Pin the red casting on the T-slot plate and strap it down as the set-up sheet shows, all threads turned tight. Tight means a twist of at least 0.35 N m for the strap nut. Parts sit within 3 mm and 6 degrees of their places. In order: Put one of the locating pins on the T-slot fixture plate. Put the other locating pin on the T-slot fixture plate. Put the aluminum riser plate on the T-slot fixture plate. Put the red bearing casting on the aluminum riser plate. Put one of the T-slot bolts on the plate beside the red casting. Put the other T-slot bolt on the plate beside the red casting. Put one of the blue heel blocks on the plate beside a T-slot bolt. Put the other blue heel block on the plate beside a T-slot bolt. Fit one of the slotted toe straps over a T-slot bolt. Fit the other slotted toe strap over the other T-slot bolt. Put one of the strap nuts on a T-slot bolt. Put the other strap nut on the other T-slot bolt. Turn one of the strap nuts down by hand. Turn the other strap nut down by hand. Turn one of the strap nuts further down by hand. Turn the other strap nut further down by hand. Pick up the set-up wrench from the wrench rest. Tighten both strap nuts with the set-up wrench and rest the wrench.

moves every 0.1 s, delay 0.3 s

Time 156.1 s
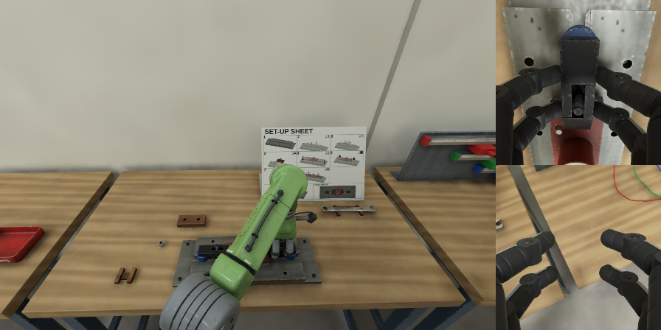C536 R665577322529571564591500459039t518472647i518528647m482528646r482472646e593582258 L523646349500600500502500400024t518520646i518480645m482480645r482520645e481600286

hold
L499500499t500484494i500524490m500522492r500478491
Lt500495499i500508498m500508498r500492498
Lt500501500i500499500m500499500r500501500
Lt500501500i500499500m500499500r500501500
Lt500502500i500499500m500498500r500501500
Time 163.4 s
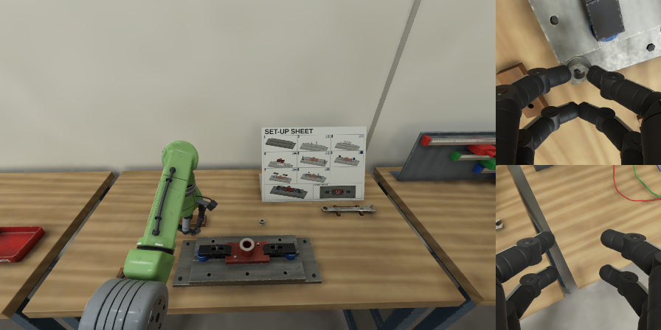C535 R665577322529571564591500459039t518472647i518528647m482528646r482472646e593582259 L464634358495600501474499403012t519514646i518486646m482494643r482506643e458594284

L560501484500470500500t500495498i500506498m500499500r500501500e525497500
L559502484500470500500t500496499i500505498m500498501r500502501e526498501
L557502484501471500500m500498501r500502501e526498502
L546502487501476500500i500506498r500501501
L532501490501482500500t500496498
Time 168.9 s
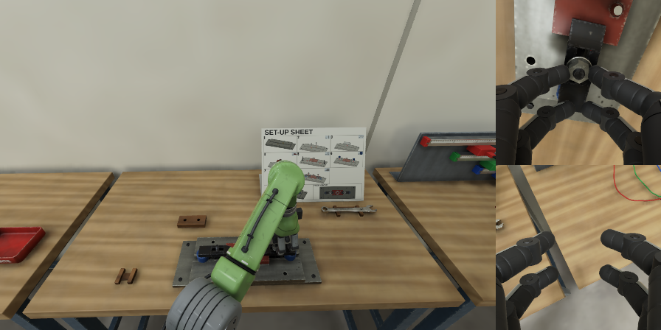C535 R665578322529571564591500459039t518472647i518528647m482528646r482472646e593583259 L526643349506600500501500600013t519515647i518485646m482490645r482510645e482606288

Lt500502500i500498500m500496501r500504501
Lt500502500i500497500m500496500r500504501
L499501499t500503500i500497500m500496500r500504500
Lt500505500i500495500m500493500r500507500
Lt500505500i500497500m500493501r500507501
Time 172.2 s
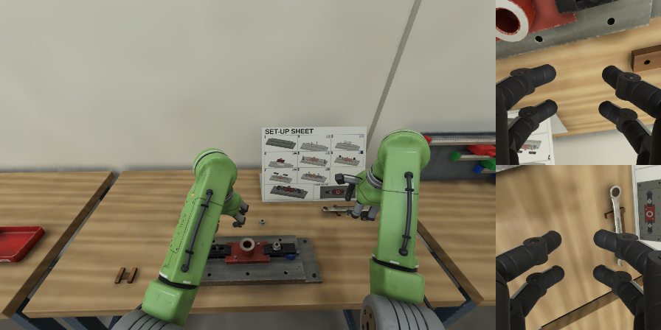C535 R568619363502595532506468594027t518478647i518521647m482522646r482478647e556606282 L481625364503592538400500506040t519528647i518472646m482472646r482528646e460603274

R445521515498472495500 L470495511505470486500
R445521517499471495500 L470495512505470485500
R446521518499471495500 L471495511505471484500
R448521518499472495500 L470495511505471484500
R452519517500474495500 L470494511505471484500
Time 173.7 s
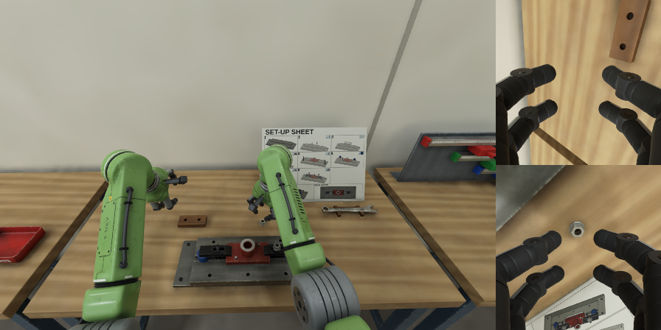C536 R515641381495597523420482557027t518478647i518521647m482522646r482478647e535609297 L436618381500579562522560423040t519528647i518472646m482472646r482528646e445603273

L474494499504474478500
L475494498503474478500
L474494497503475478500
L474494497503475478500
L475495496503475478500
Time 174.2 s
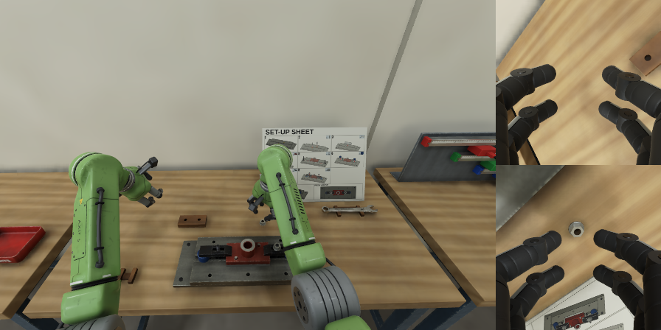C536 R515641381495597523420482557027t518478647i518521647m482522646r482478647e535609296 L421616382500574567576543452040t519528647i518472646m482472646r482528646e440602273

L477495495503477478500
L482495495503482483500
L488496496502488489500
L494498498501494495500
L499499499500498498500
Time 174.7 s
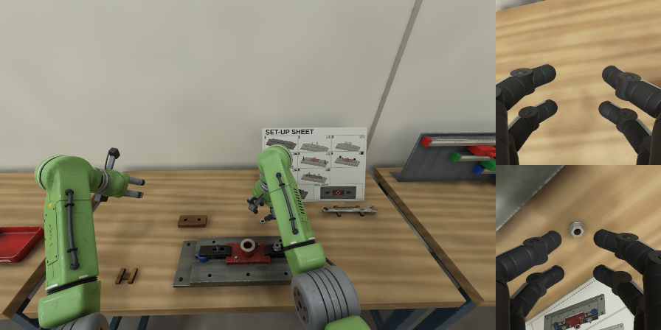C536 R515641381495597523420482557027t518478647i518521647m482522646r482478647e536609296 L407613380499571571600505496040t519528647i518472646m482472646r482528646e436601272

hold
hold
hold
hold
R502499499 L502499498
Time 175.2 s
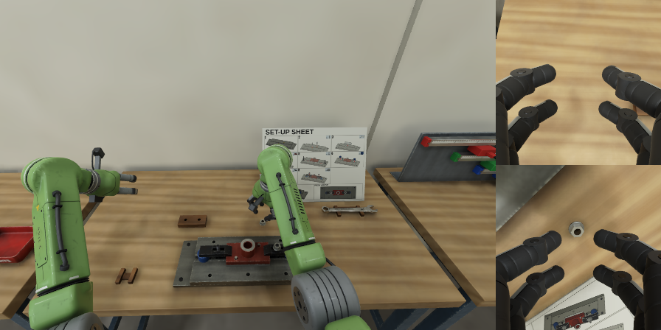C536 R515641381495597523420482557027t518478647i518521647m482522646r482478647e535609296 L405613380499571571600499502040t519528647i518472646m482472646r482528646e435601272

R503500499 L503499498
hold
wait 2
R500507506497490497500
R500515513494481494500
R500519517493476492500 L501499500
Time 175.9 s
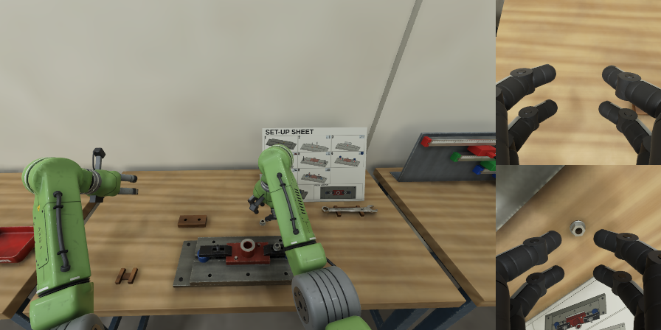C536 R515641381495597523420482557027t518478647i518521647m482522646r482478647e536610296 L405613380499571571600499502040t519528647i518472646m482472646r482528646e435601272

R500521518493474493500
R500520515494477495500
R501518511496483496500
R501516505498490498500
R501515501499495499500
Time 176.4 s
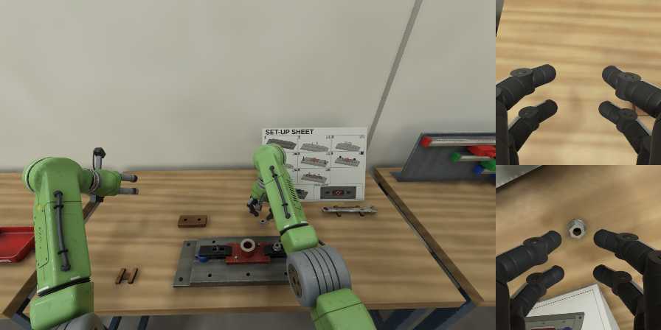C536 R515652389499600509402498522027t518478647i518521647m482522646r482478647e533603309 L405613380499571571600499502040t519528647i518472646m482472646r482528646e435601272

R501514499
R500513499t500503500i500497500m500498500r500503500
R501508499t500505500i500495500m500496500r500505500
R501502499t500505500r500505500
Rt500505500i500495500m500496500r500506500
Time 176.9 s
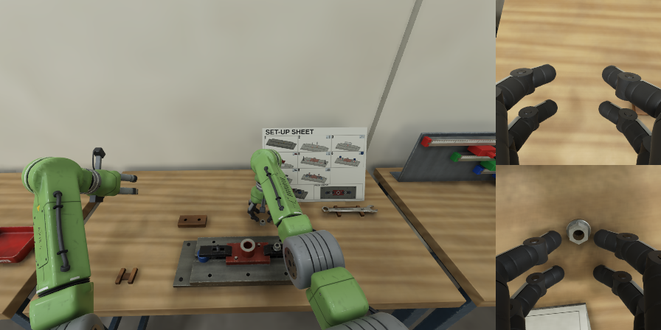C536 R515660391501600506401500512027t518479647i518521647m482522646r482478647e532602312 L405613380499571571600499502040t519528647i518472646m482472646r482528646e435601272

Rt500504500i500495500m500496500
Rm500496500
Rt500506498i500492497m500493498r500508497
Rt500512495i500484493m500485494r500516493
Rt500516493i500479490m500481491r500520490
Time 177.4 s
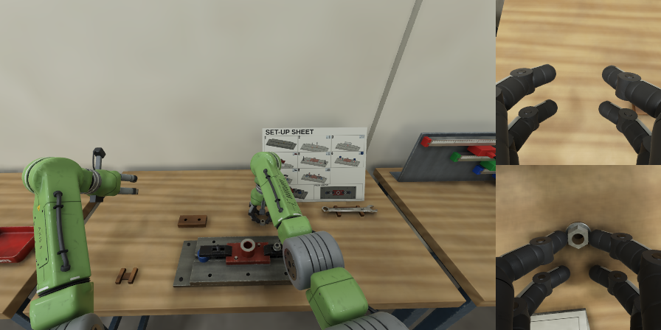C536 R515660391501600507401500512016t518484647i518516647m482516646r482485647e532602312 L405613380499571571600499502040t519528647i518472646m482472646r482528646e435601272

Rt500514494i500481492m500486494r500514493
Rm500490496r500510496
Ri500483493m500491496r500509496
Rt500513495i500484494m500492497
R501499498t500512496i500486495m500493497r500507497
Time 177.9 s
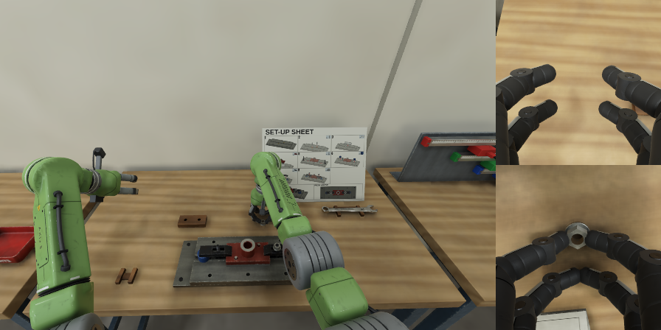C536 R515660391501600507401500512011t518486646i518513646m482507643r482495643e532602312 L405613380499571571600499502040t519528647i518472646m482472646r482528646e435601272

R501489498t500511496m500494498r500506498
R499477496500497500500t500510496i500487495m500495498r500505498
R491464488500486500500t500507497i500490496m500498499r500502499
R482458478498474500500t500505498i500492497m500501500r500499500
R475457471497464500500t500504498i500494498m500503501r500498501
R471461466497457500500t500504499i500496499m500503501r500497501
R469471464498454500500i500495499
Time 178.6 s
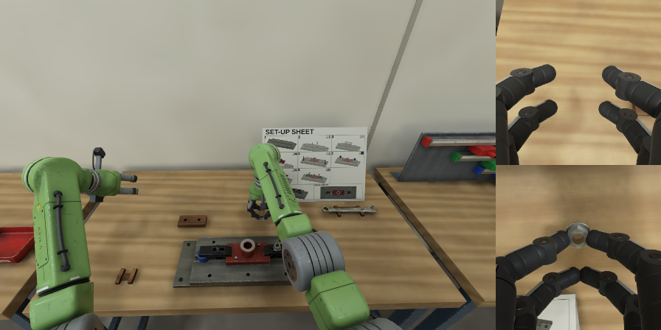C536 R510645385500600505401500485013t518486647i518514646m482508644r482494644e531600309 L405613380499571571600499502040t519528647i518472646m482472646r482528646e435601272

R468481464498454501500t500506498i500493498m500499500r500501500
R468489464498454501500r500501500
R468495464498453501500t500504498i500494498m500501500r500500501
R468499463499453501500t500503499i500495499r500498501
R468501463499453502500t500502499i500496499m500504501r500497501
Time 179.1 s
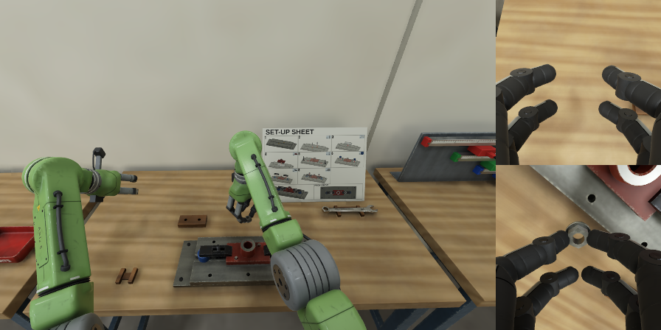C536 R494634368496600502438499421013t518486647i518515647m482509644r482493644e525598300 L405613380499571571600499502040t519528647i518472646m482472646r482528646e435601272

R469502463500454502500i500497499r500497501
R470503465500456502500
R476503472501464502500t500504499i500495498m500499500r500500499
R483502479501474501500t500505498i500492497m500497499r500503498
R492500489500486501500t500506498i500491497m500495499r500505498
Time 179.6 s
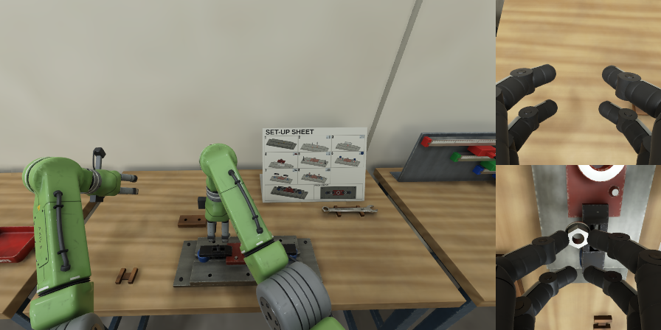C536 R477635350494600498520499402014t518485647i518515647m482513645r482490646e518601290 L405613380499571571600499502040t519528647i518472646m482472646r482528646e435601272

R498500496
R501499499t500507498i500490497m500497499
Rt500506498i500492497m500499500
Rt500504499i500495498m500502501r500498501
R503501500t500503499i500496498m500503501r500497501
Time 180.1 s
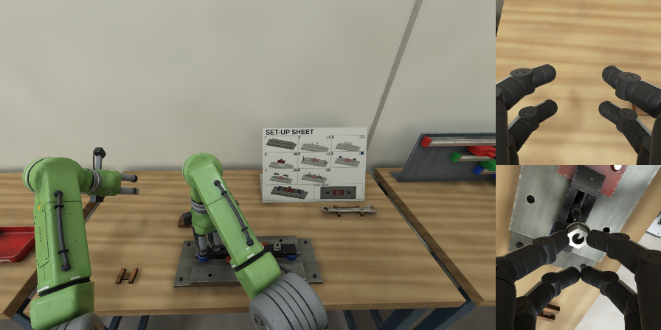C536 R472635344494600497543500410013t518486647i518515647m482509644r482494644e517602287 L405613380499571571600499502040t519528647i518472646m482472646r482528646e435601272

R504502501i500496499m500504501r500496502
R504503501t500502499i500497499r500496501e502499501 Le500501501
R505503501m500503501r500497501e502499501
R505503501i500497499e502500502
R505502501m500501500e502501502
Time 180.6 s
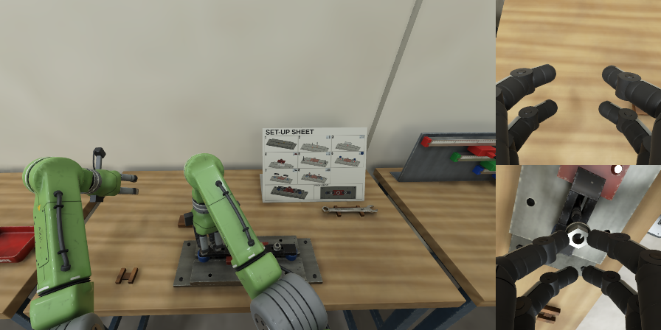C536 R473637345494600497543500410014t518486647i518515647m482512645r482491645e517602287 L405613380499571571600499502040t519528647i518472646m482472646r482528646e435602272

R504502500t500504498i500494498m500498499r500502499e501500500 Le500501501
R503504500i500493498m500497499r500503499e501501501
R502504500t500505498i500492497m500496498r500504498e501501501
R502505499t500508498i500488496m500493498r500507498e500501500
R501504498t500508497i500488495m500494497r500506497e501501499 Le500500501
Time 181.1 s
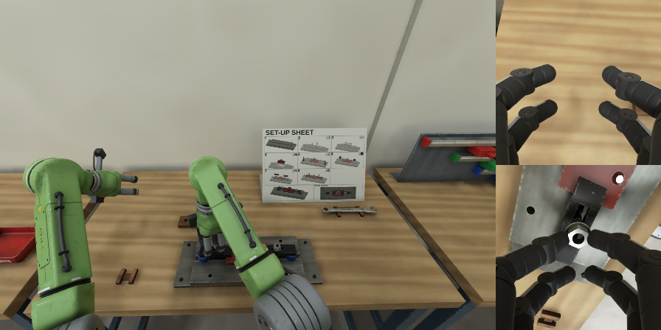C536 R474639346494600497543500410013t518486646i518515647m482512645r482490645e518603287 L405613380499571571600499502040t519528647i518472646m482472646r482528646e435602272

R501504499m500495498r500505498e500501500 Le500501501
R501504499t500507498i500491497m500499500r500501500e500501500 Le500502501
R502505499t500505498i500493498m500501501r500499501e500501500 Le499502502
R501505499t500504498i500495498m500503501r500497501
R501504499t500503499i500496499m500503501r500497501
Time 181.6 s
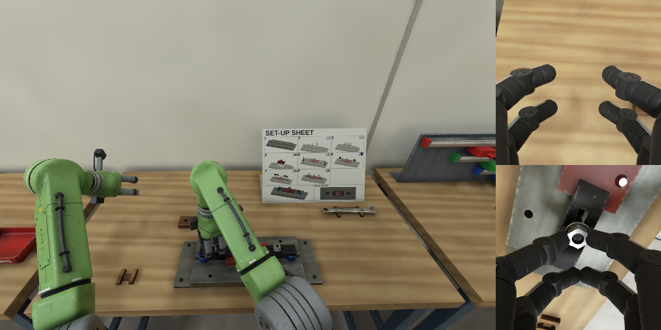C536 R475642346494600497543500410013t518486647i518514646m482508644r482494644e519604286 L405614380499571571600499502040t519528647i518472646m482472646r482528646e435603272

Rm500504501r500496501
R501503498t500504499i500495499m500501501r500499501
R501500499t500505498i500493498m500498499r500502499
hold
R501500499m500498499r500502499
hold
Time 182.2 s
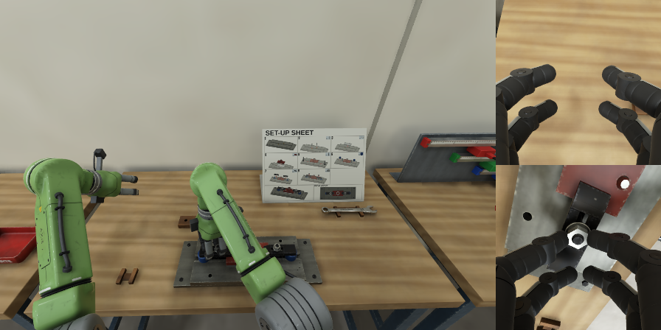C535 R475643346494600497543500410013t518485647i518515646m482511645r482491645e519604287 L405613380499571571600499502040t519528647i518472646m482472646r482528646e435603273

hold
hold
R499501502500523500500
R498501506500547500500
R500501507500556500500
R502501508500556500500
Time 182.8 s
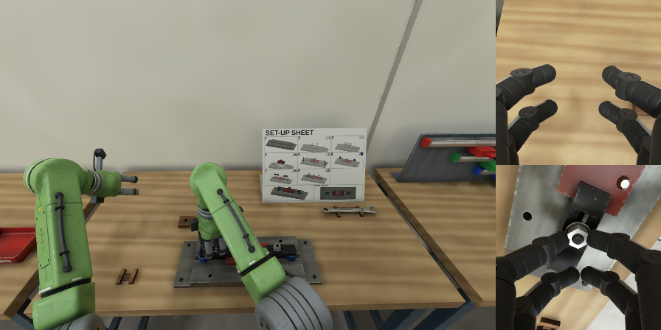C535 R474643347494600498531500405013t518486647i518515646m482509644r482493644e519603286 L405613380499571571600499502040t519528647i518472646m482472646r482528646e435603273

R504501508501556500500t500506498i500492498m500499500r500501500
R506501507501557500500
R507501506500557500500i500491497m500498499r500502499
R509501505500557500500i500492497
R510501504501557500500i500493498m500501500r500499500e501500500 Le500499501
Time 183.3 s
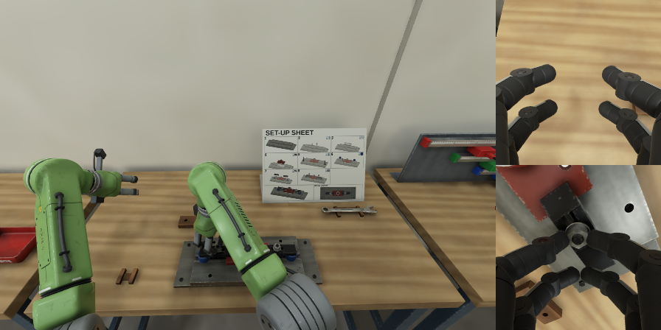C535 R475643351495600504434500425013t518486647i518515646m482509644r482493644e519599286 L405613380499571571600499502040t519528647i518472646m482472646r482528646e435603273

R511501502501557500500t500505499e501503500
R511501499501557500500e501502500
R511501497501557500500t500506498i500492498m500499500r500501500e501501500
R510502495500556500500t500505498i500493498m500500501r500500501e500501500
R509502494500556500500t500504499i500495499m500502501r500498501e500500501
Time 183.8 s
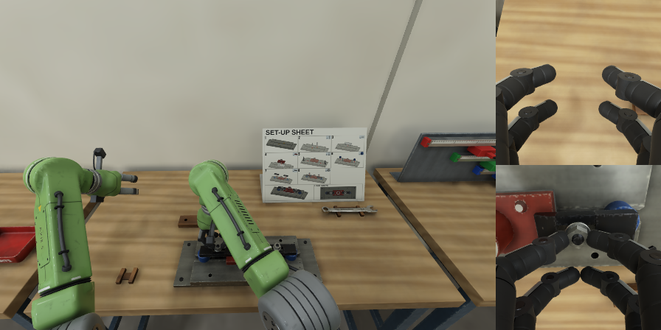C535 R480643353501600507402500520013t518486647i518515646m482509644r482493644e520597285 L405613380499571571600499502040t519528647i518472646m482472646r482528646e435602273

R508502492500557499500t500503499m500503501r500497501e500501501
R506502490500557499500t500502499i500496499m500503501r500497501e500501501
R504502490500557500500i500497499m500503501e500501500
R503501490500557500500r500498501e500498499 Le500501501
R500501490500557499500t501503499i500496499m500501500r500499500e499499501
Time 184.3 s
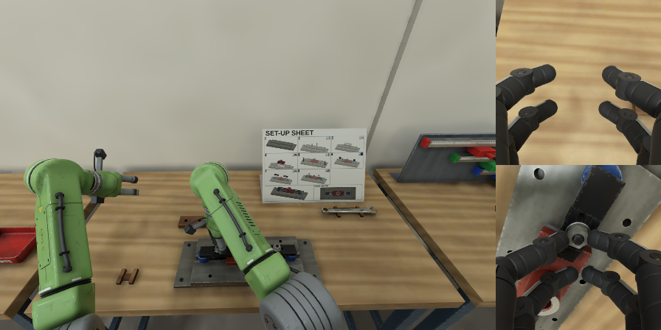C535 R483643350506600502468500595013t518486647i518515646m482511645r482491645e521597285 L405614380499571571600499502040t519528647i518472646m482472646r482528646e435603273

R498501491500553499500m500498499r500501499e499499502
R499501494500533500500t500501500i500498500m500499500r500501500e499500502
R500501497500512500500t500499500i500501500m500501500r500499500e500500502
Ri500501500
Rt500498500i500502500m500503500r500497500
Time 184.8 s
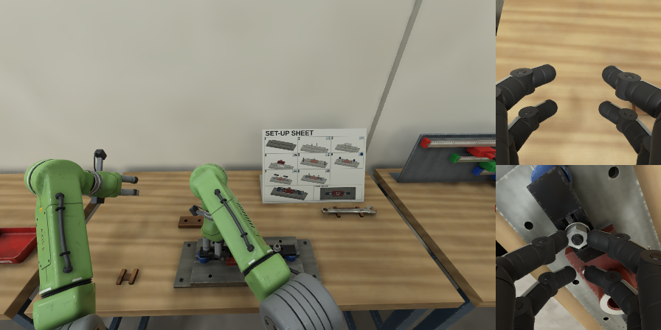C535 R483644346506600497556500583014t518485647i518515646m482512645r482490645e521597284 L405614380499571571600499502040t519528647i518472646m482472646r482528646e435603273

Rt500497500i500503500m500504500r500497500
Rt500494500i500506500m500506500r500492500
Rt500494500i500507500m500506501r500492501
Rt500497500i500505500r500493501
Ri500501500
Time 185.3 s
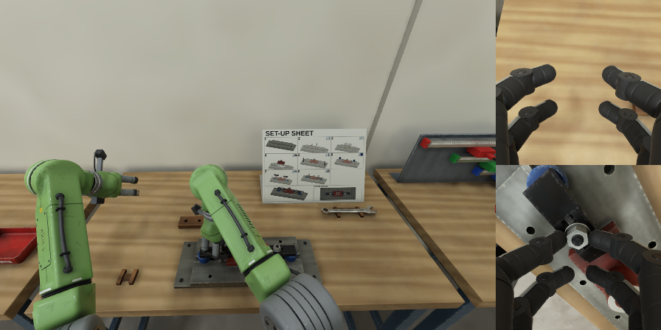C536 R483644345506600496556500583023t518480647i518519646m482517646r482485645e521597284 L405614380499571571600499502040t519528647i518472646m482472646r482528646e435603272

Ri500499500
Rt500501500m500501500
Rr500499500
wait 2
R501497499 L501496499
R501490499e500490501 L501490499e499493502
R501482498e500482501 L501482499e499484502
R501478498e500478501 L501477498e500478501
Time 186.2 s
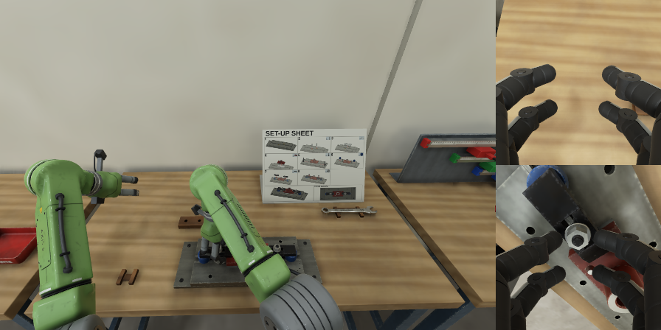C536 R483644345506600496556500583026t518479647i518521646m482521646r482479646e521597284 L405614380499571571600499502040t519528647i518472646m482472646r482528646e435603272

R501480498e499480502 L502479498e500480501
R501486499e499486502 L502485498e500486501
L501494499
hold
hold
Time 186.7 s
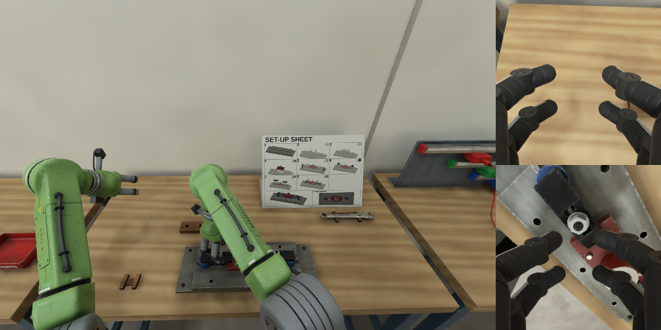C535 R483644345506600496556500583026t518479647i518521646m482521646r482479646e521596284 L405613380499571571600499502040t519528647i518472646m482472646r482528646e435603273

hold
R502498498
R503497498499496501500
R507494499499482502500
R511491499498467503500
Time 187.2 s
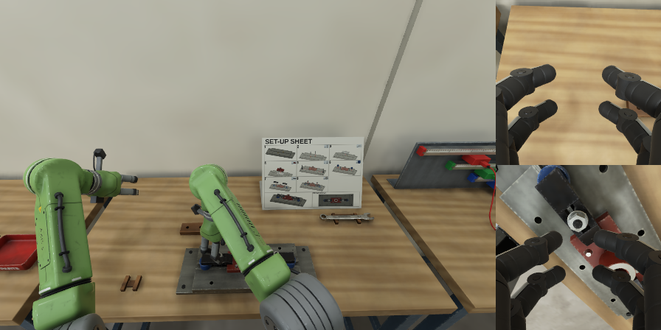C536 R483644345506600496556500583026t518479647i518521646m482521646r482479646e521596284 L405613380499571571600499502040t519528647i518472646m482472646r482528646e435603272

R514489499498457503500
R515488500498452503500
R515489499498451504500
R515490499498451504500
R516492499499451503500e507498500
